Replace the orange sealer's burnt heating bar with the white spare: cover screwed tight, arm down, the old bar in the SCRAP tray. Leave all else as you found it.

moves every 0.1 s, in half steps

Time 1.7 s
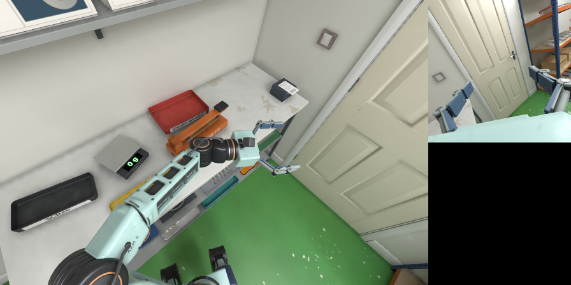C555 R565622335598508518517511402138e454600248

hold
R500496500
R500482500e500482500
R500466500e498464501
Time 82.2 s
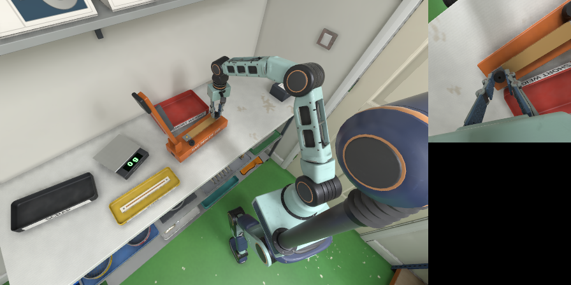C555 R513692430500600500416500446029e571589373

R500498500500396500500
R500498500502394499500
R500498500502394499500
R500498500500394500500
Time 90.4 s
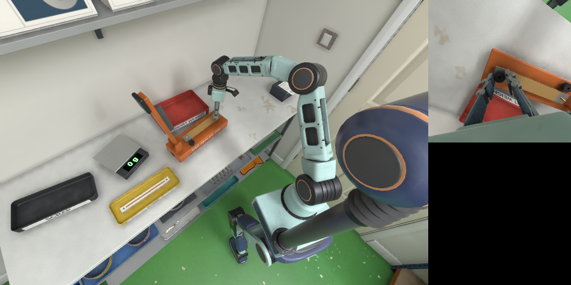C555 R512692430500600500490500401029e576591376

R503498501502396499500
R501496502500396500500
R501496502500396500500
R501496502502396499500
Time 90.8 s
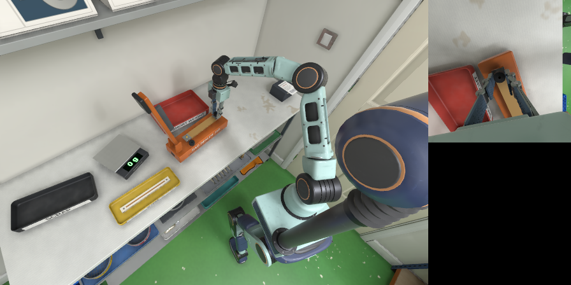C555 R513692430500600499571500430029e581594381

R501496502502396499500
R501496502500394500500
R501496502500396500500e522520520
R501496502502396499500
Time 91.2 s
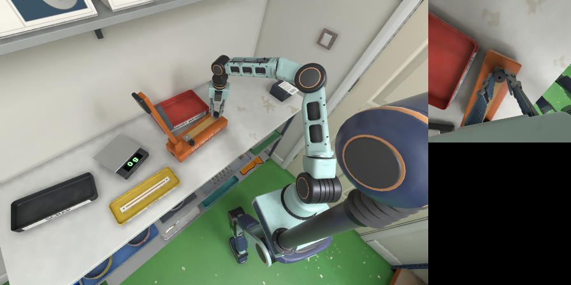C555 R513692430500600499600500501029e584598385

R501496502503402501500
R501496502501438502500
R501496502500480500500
hold
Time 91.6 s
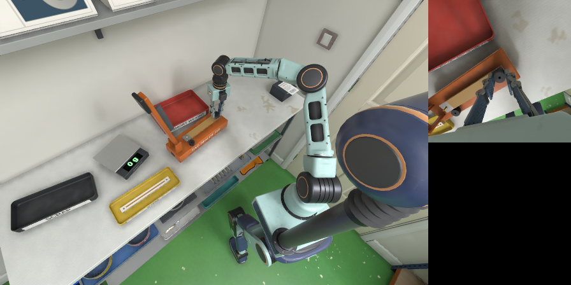C555 R513692430500600500589500546029e586601387

hold
R500500500500500500500
hold
hold
hold
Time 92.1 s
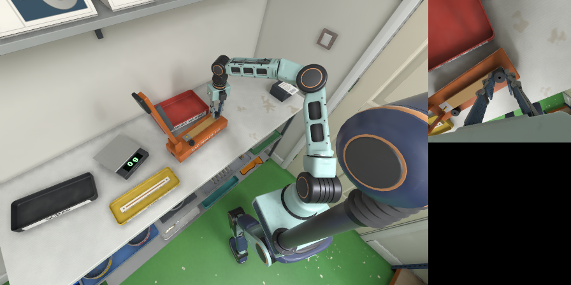C555 R513692430500600500588500547029e586601387

R500498500501514502508
R501498502501530502500
R500498500500560500500
R499500498500588500500
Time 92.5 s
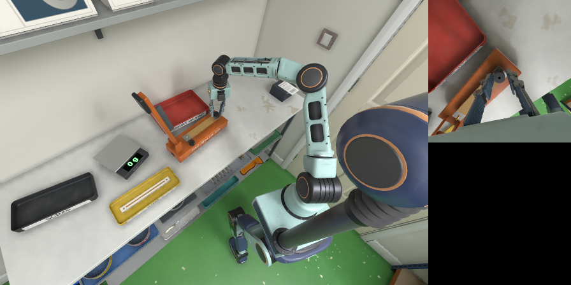C555 R513691431500600500599500515037e585599385

R499500498500602500500
R500500500498604501500
R498500501498604501500
R500500500500606500500e485486486
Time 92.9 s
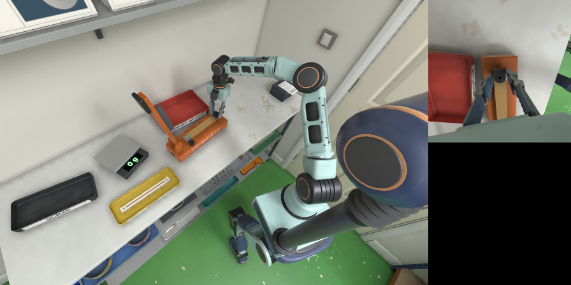C555 R513691431500600499585500448037e581595381

R499498498500604500500
R501500497500606500500
R500500500500602500500
R500500500500602500500
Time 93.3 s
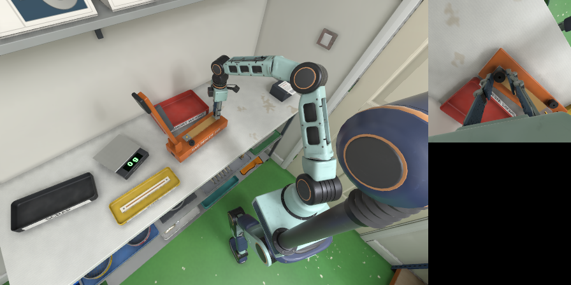C555 R513691430500600500513500401037e577591378

R500500500501604502500
R500500500501604502500
R500500500498604501500
R498500501498602501500
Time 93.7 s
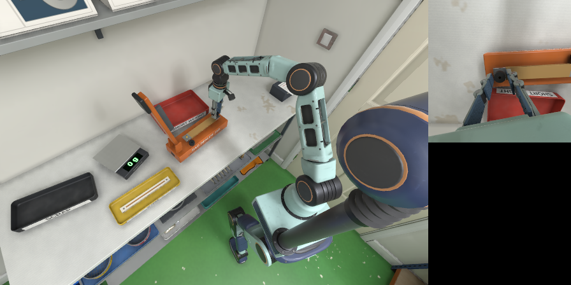C555 R513691430500600500438500421037e572589374

R500500500500606500500
R502500499500604500500e485496486
R500500500500606500500
R500500500500602500500
